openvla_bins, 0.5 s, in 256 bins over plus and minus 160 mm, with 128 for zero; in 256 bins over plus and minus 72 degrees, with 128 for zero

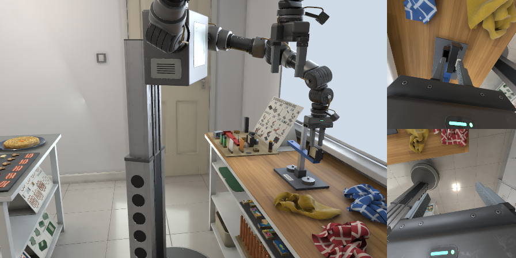R 246 -156 859, -1 97 26, 26 25 -93, 110. L 525 62 1386, 0 97 26, -98 5 -17, 27. Base. Camera 629, 0 -97 -26

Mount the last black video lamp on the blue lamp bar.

128 128 128 128 128 128 255 91 97 151 128 114 124 63 128 128 128
